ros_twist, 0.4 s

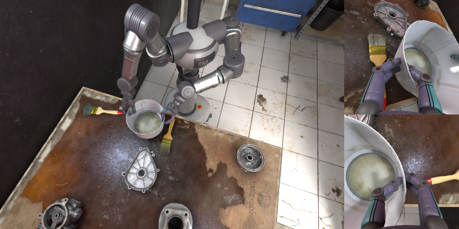R 171 -415 93, 27 -30 -92, -63 -77 7, 0, tips 0 -3 94, 8 4 96, -8 3 96. L 272 -285 91, 26 -75 -61, -79 -53 31, 0, tips 0 5 95, 8 -4 96, -8 -5 96. Camera 556 -371 796, -38 17 -91, 44 90 -1

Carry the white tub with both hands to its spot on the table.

right_twist: {linear: {x: 0.037, y: 0.021, z: 0.075}, angular: {x: 0.00, y: 0.00, z: 0.09}}
right_gripper: {position: 0.000}
right_thumb: {thumb_x: 0.000, thumb_y: 0.000, thumb_z: 0.000}
right_index: {index_x: 0.000, index_y: 0.000, index_z: 0.000}
right_middle: {middle_x: 0.000, middle_y: 0.000, middle_z: 0.000}
left_twist: {linear: {x: 0.025, y: 0.026, z: 0.075}, angular: {x: -0.01, y: -0.01, z: 0.07}}
left_gripper: {position: 0.000}
left_thumb: {thumb_x: 0.000, thumb_y: 0.000, thumb_z: 0.000}
left_index: {index_x: 0.000, index_y: 0.000, index_z: 0.000}
left_middle: {middle_x: 0.000, middle_y: 0.000, middle_z: 0.000}
